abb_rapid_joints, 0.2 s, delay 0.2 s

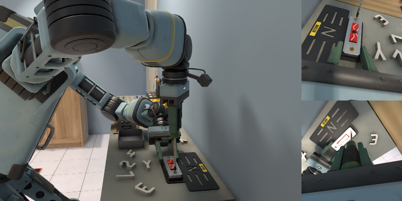R joints -18 120 49 118 -73 78 -94, 444 -317 164, 1 0 -100, -60 -80 -1, 29. L joints 74 1 -62 80 -103 52 -44, 457 -212 20, -9 -86 -50, -99 11 -1, 42. Torso joints 378. Base. Camera 235 -927 381, 22 95 -22, 97 -23 -1
T_ROB_R: MoveAbsJ [-17.6,120.5,48.7,117.8,-73.1,78.1,-94.4], vmax, fine, tool0;
T_ROB_R: g_MoveTo 29.1;
T_ROB_L: MoveAbsJ [74.5,0.7,-62.1,80.1,-102.8,52.3,-43.6], vmax, fine, tool0;
T_ROB_L: g_MoveTo 41.6;
Set_torso [377.9];
Set_base [0.0,0.0,0.0];

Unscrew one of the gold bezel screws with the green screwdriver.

T_ROB_R: MoveAbsJ [-14.7,121.7,44.9,118.0,-71.8,76.3,-46.3], vmax, fine, tool0;
T_ROB_R: g_MoveTo 0.0;
T_ROB_L: MoveAbsJ [74.4,0.7,-62.1,80.0,-102.9,52.3,-43.5], vmax, fine, tool0;
T_ROB_L: g_MoveTo 30.3;
Set_base [-0.1,-0.1,0.0];
